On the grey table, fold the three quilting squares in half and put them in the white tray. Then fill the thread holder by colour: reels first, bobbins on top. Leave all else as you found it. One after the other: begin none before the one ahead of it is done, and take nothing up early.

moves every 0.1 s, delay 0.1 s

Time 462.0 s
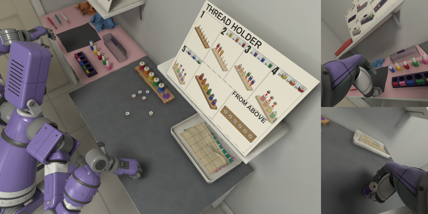C556 R470761341504600500600496509021t514525624i521563625m504560625r487556621e403752287 L351721504516594530457534417040t515481624i521426626m504426625r487426622e269723481

R501488503
R502486505
R503485509500499500500
R504484513
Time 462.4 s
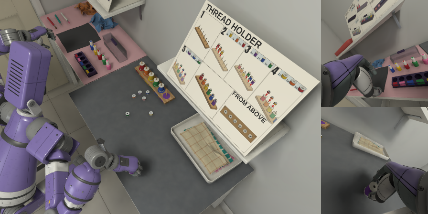C556 R471756342504600501600496509021t514525624i521563625m504560625r487556621e406748287 L351721504516594530457534417040t515481624i521426626m504426625r487426622e269723480

R506484516500499500500
R506486518500499500500e526489507
R506489521500499500500e527489509
R508491525500498500500e524482509
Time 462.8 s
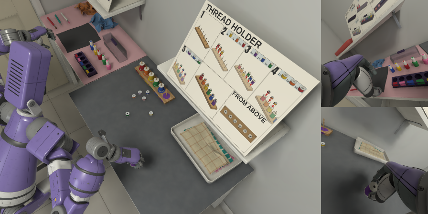C556 R473749349504600501599496510021t514525624i521564625m504560625r487556621e415743289 L351721504516594530457534417040t515481624i521426626m504426625r487426622e269723481

R509492530500498500500e523475510
R509493535500497500500t502508499e530479515
R510493539500497500500e538486521
R512494541500497500500
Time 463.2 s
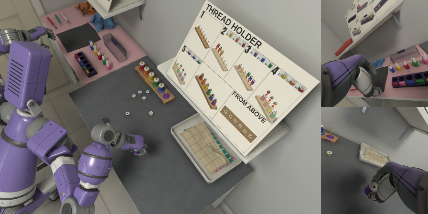C556 R476746363503600500599497514021t515525624i521564625m504559625r487556621e427734294 L351721504516594531457534417040t515481624i521426626m504426625r487426622e269723481

R513494545500497500500e540487530
R513495546500497500500
R513495547500497499500i499494499
R513496547501496499500t502510498i499493499m500497499
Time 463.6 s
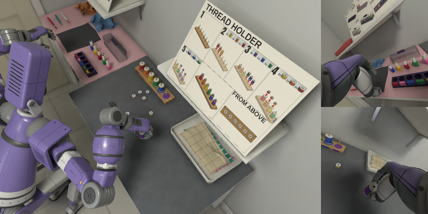C556 R482743382503600500598497518021t515525625i521564625m504559625r487556621e445730308 L351721504516594531457534417040t515481624i521426626m504426625r487426622e269724481

R513497546501497500500t502508498m500498499
R514497545500497500500t501508498e534518555
R514497545i500493498e527514554
R514497546500498499500t501510498e520509553
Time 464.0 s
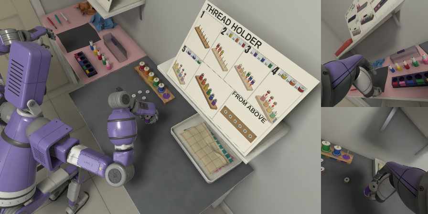C556 R488742401503600501597497523021t516525625i521564626m504559625r487556621e462736330 L351721504516594531457534417040t515481624i521426626m504426625r487426622e269723481

R515497548500497499500t501511497i499492497m500498499e515505551
R516497549t501510497i499493497e510496544
R517497547501498499500t501511497i499492497e506492540
R516497543501498499500e503490534
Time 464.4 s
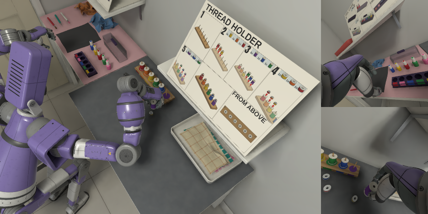C556 R494741422503600500597497525021t515526624i521564625m504559625r487556621e468738352 L351721504516594530457534417040t515481624i521426626m504426625r487426622e269723481

R516500538i500492498e501490529
R516499534
R515500528
R514501522
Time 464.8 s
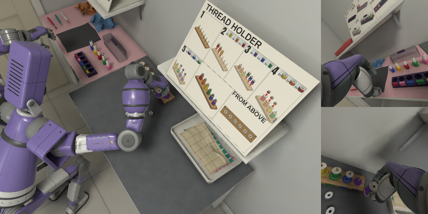C556 R501740437503600500596497527021t515526624i521564625m504559625r487556621e469734366 L351721504516594530457534417040t515481624i521426626m504426625r487426622e269723480

R512501518
R511500517t500509499
R510501515t500507499i500493498m501499500
R509502512
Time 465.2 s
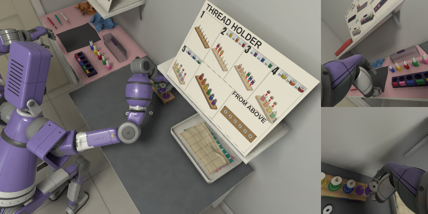C556 R506740445503600501596497527021t515525624i521563625m504559625r487556621e468733375 L351721504516594530457534417040t515481624i521426626m504426625r487426622e269723480

R508502509500499500500
R506502507i499494498
R505502506
R504502504
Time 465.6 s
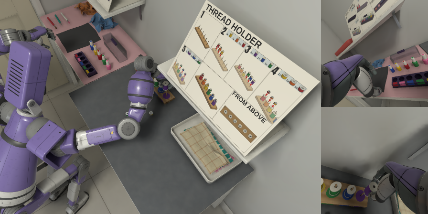C556 R509741449503600501596497528021t515525624i521563625m504560626r487556621e467732379 L351721504516594530457534417040t515481624i521426626m504426625r487426622e269723480

R502501502
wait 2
R500501500
R501502501
R501502501
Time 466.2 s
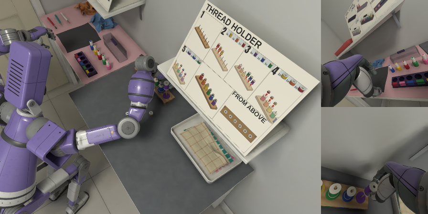C556 R510742450503600501596497528021t515525624i521563625m504560626r487556621e467732380 L351721504516594530457534417040t515481624i521426626m504426625r487426622e269723480

R501503500
R501503500
R501503500
R500504500
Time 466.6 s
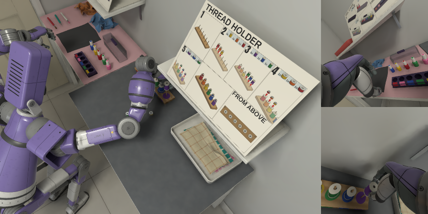C556 R510743450503600501596497528021t515525624i521563625m504560626r487556621e467732380 L351721504516594530457534417040t515481624i521426626m504426625r487426622e269723480

R499504500
R500504500
R500505500
R500506500
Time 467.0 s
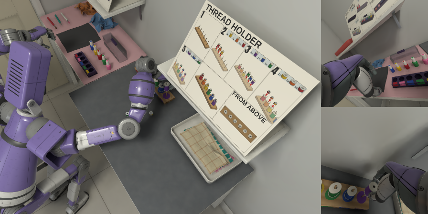C556 R510744450503600501596497528021t514525624i521563625m504559625r487556621e467733379 L351721504516594530457534417040t515481624i521426626m504426625r487426622e269723480

R500505500t502508498
R500504500
R500504501
hold
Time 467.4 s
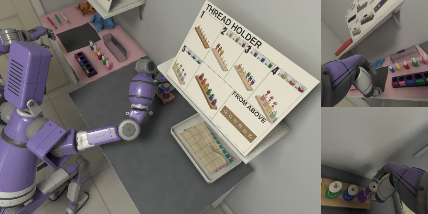C556 R510746450503600501596497528021t515525624i521563625m504559625r487556621e468734378 L351721504516594530457534417040t515481624i521426626m504426625r487426622e269723480

hold
hold
R500501499
R500502499
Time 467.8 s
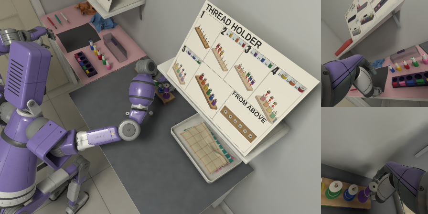C556 R510747450503600501596497528021t515525624i521563625m504559625r487556621e468735378 L351721504516594530457534417040t515481624i521426626m504426625r487426622e269723480

R501504499
R500505499
R500507499
R500509500
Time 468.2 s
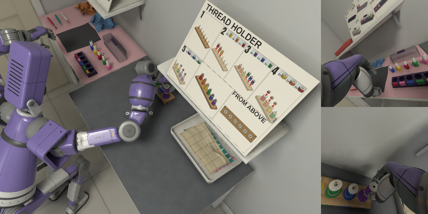C556 R510748450503600501596497528021t515525624i521563625m504559625r487556621e468735377 L351721504516594530457534417040t515481624i521426626m504426625r487426622e269723480

R500512500
R500513500
R500513500
R500512500
